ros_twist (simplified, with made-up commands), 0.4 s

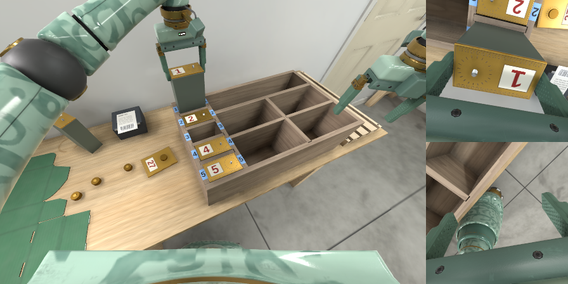R 427 -372 283, 0 1 -100, -21 -98 -1, 110. L 591 82 294, 0 0 -100, -39 92 0, 98. Base. Head 0 54. Camera 151 0 545, 58 0 -81, 0 -100 0

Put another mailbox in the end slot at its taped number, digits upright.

right_twist: {linear: {x: 0.000, y: 0.000, z: 0.000}, angular: {x: 0.00, y: 0.00, z: 0.00}}
right_gripper: {position: 0.110}
left_twist: {linear: {x: -0.002, y: -0.001, z: -0.159}, angular: {x: 0.00, y: 0.00, z: 0.00}}
left_gripper: {position: 0.088}
cmd_vel: {linear: {x: 0.000, y: 0.000}, angular: {z: 0.000}}
head: {pan: 0.00, tilt: 0.00}
